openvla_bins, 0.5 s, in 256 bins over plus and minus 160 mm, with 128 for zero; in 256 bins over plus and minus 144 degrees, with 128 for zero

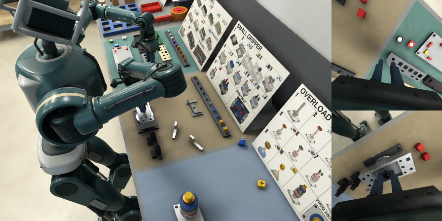R -97 -14 1265, 21 70 68, -4 -69 72, 20. L -71 -240 1452, 7 71 70, -58 -54 61, 20. Base. Camera 938, -7 -72 -69

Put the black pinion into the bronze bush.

129 128 128 128 125 131 1 128 128 128 128 128 128 47 128 128 128
